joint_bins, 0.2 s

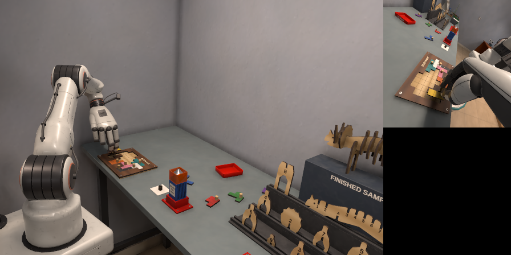R joints -49 50 62 -65 130 112, 505 376 58, 4 -6 -100, -31 -95 4, 1, tips 22 55 177, 34 79 179, 9 75 178, -14 58 88, -30 57 80. Torso joints 493. Base. Camera -255 -775 665, 70 62 -34, 67 -74 5

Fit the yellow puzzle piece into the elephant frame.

128 133 126 132 124 133 0 128 128 128 128 128 128 128 128 128 128 128 128 128 128 128 128 128 128 128
